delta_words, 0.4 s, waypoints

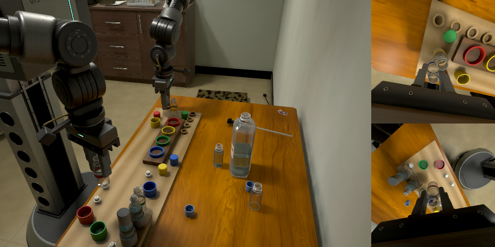R -202 425 468, 0 100 0, -84 0 55, 29. L -87 534 953, 0 100 0, -20 -1 -98, 29. Base. Camera 590, -1 55 84, 100 2 0

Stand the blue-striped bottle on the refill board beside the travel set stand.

R right 0 close 6 L up 19 close 5 B500500500
